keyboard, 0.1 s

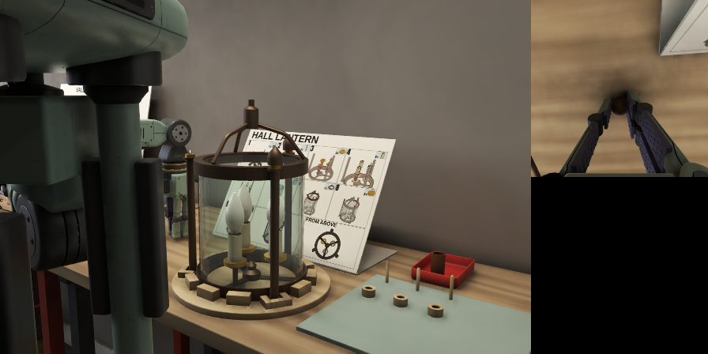R -226 345 1181, 0 100 0, 71 0 -70, 23. Base. Camera 367, 0 18 98, 100 0 0

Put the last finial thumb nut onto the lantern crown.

> d1 r8 s3 q2 x4
